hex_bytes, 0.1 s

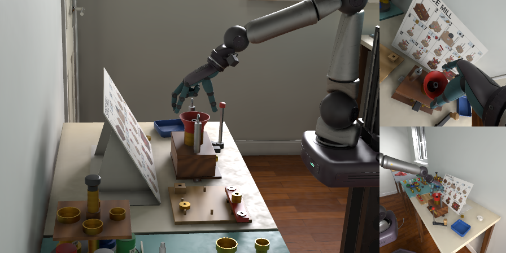R 41 612 1774, 0 100 0, -99 0 -13, 96, tips 15 -11 123, 24 103 125, 6 104 126, -10 40 66, -22 39 60. Base. Camera 801, 1 35 94, 100 -4 0

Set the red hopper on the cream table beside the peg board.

80A7FE810800800800000800800800800800800800800800800800800800800800800800800
